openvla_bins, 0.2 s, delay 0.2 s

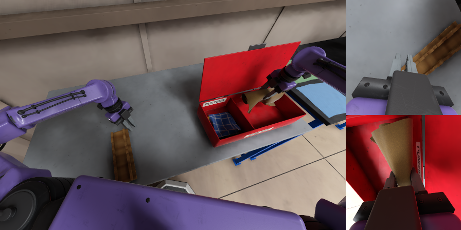R 466 -110 627, -6 41 91, -29 -88 38, 36. L -195 55 581, 29 68 68, -52 70 -48, 16. Base. Head 9 56. Camera 600, 0 -56 -83

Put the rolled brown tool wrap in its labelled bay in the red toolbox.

127 129 136 137 126 129 90 128 128 128 128 128 128 42 128 128 128 128 128
